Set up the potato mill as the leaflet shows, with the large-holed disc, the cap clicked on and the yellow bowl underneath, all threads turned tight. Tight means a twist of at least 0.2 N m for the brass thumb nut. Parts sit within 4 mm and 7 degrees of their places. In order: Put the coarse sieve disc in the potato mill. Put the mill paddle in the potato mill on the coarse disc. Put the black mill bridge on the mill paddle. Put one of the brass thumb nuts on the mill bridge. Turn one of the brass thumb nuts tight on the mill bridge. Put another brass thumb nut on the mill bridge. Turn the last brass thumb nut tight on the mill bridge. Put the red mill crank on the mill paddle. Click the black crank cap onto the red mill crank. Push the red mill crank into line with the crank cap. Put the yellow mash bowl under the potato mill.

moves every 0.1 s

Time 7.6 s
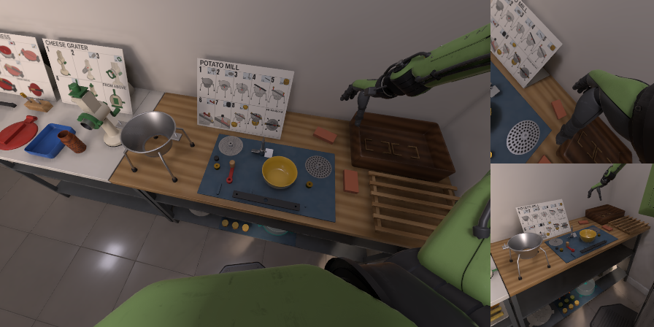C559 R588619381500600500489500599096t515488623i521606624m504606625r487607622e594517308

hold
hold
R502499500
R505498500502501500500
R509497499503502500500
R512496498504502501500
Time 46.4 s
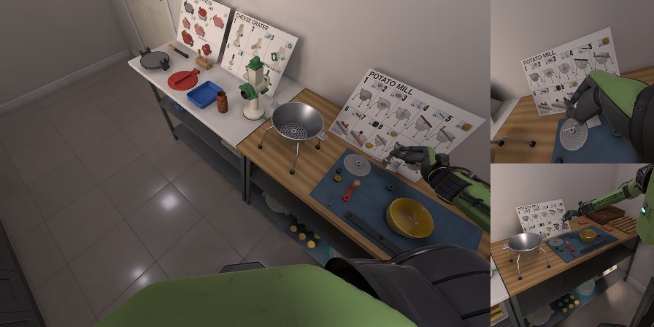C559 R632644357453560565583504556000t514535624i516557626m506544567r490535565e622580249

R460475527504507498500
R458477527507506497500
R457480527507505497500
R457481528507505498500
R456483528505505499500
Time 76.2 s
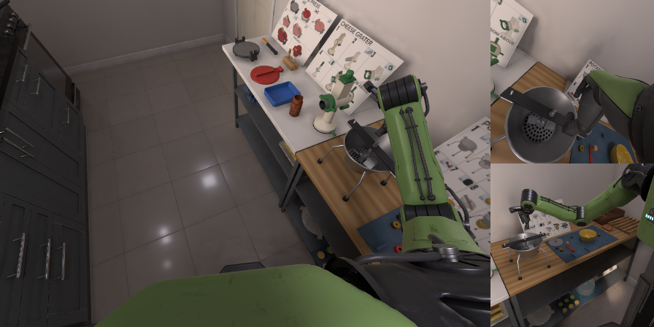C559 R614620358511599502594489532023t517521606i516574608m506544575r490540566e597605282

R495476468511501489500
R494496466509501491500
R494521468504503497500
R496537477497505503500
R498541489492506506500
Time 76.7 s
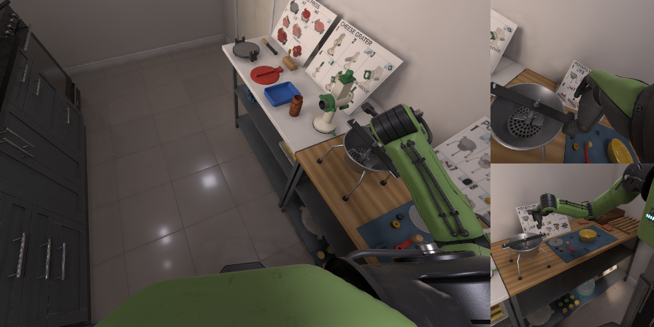C559 R612622344521597511594477526023t517521606i516573608m506544575r490540566e605604267

R499537498491506507500
R500530501493504506500
R500520500496502504500
hold
hold
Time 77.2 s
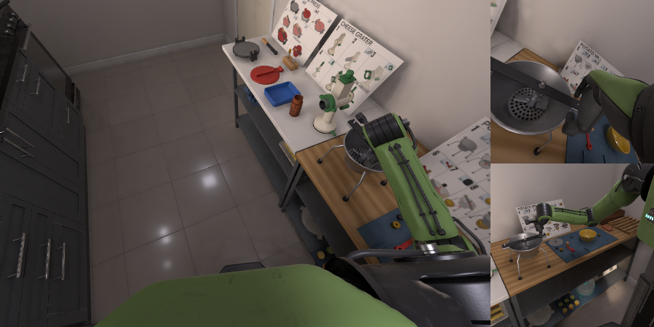C559 R611635342513599500597488522023t517521606i516573608m506544575r490540566e600609267

hold
hold
B500500497
R500500500 B500500490
B500500479
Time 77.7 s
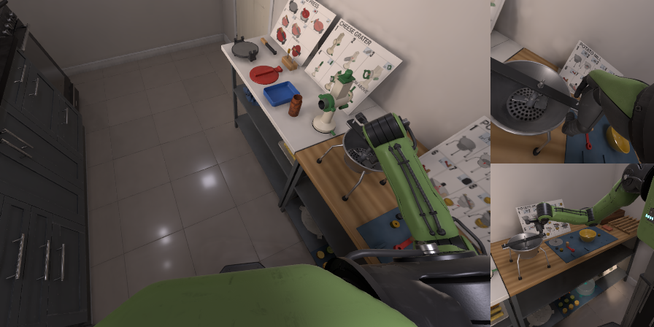C559 R611635342513599500597487522023t517521606i516573608m506544575r490540566e600609267

R501500499500501500500 B500500466
B500500455
B500500445
B500500438
R500500499 B500500430
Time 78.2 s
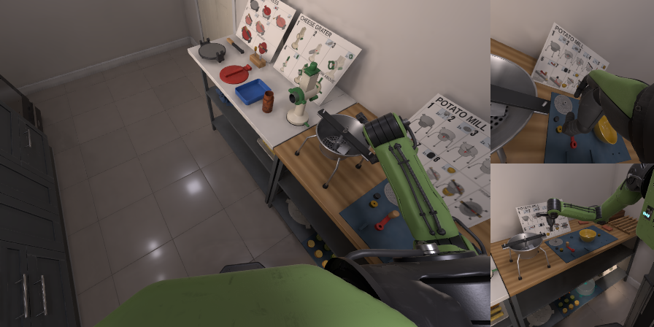C559 R612635342513599500597487521023t517521606i516573608m506544575r490540566e601609265

B500500425
B500500421
B500500418
B500500417
B500500418
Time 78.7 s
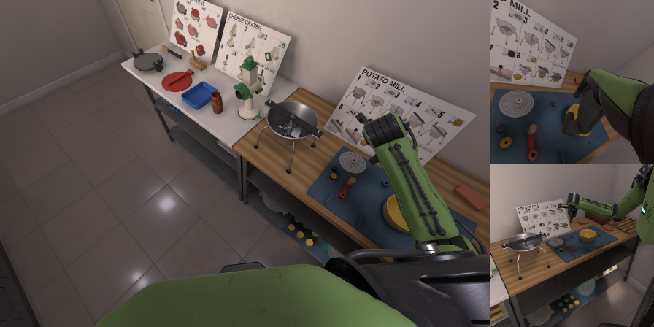C559 R612635342513599500597487521023t517521606i516573608m506544575r490540566e600609267

B500500421
B500500426
B500500432
B500500440
B500500449
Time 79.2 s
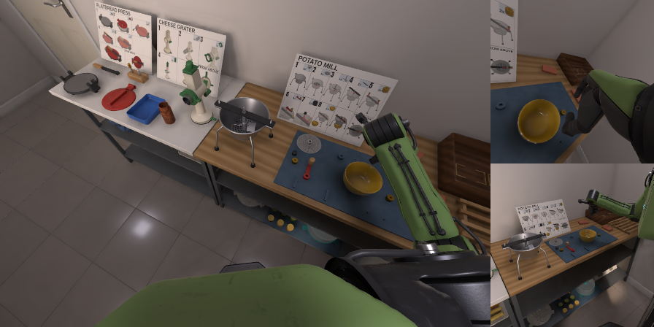C559 R612635342513599500597487521023t517521606i516573608m506544575r490540566e600609267

B500500459
B500500470
R499499501 B500500481
hold
R499500501
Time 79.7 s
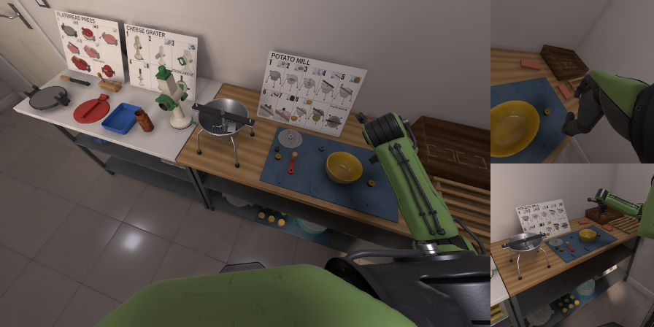C559 R611635342513599500597488521023t517521606i516573608m506544575r490540566e600609267

hold
hold
hold
hold
Rt500499502i500501502
Rt500494510i498508511
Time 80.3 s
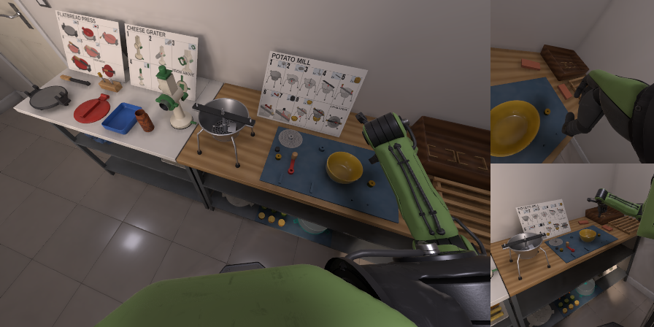C559 R611635342513599500597488521023t517521606i516574608m506544575r490540566e600609267

Rt500483516i498521516
Rt499473515i499527512
Rt501475507i501521504
Rt499484501
Rt499493499i501503500
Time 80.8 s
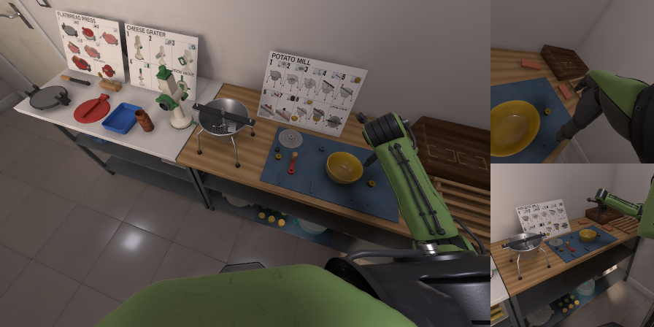C559 R611635342513599500597488521069t517490624i515604624m506544575r490540566e600609267

Rt498497499i500501500
hold
Rt499502500i500499500
R503505501500501500500t500514502i500491502
R509512503500502500500t500517501i500488501
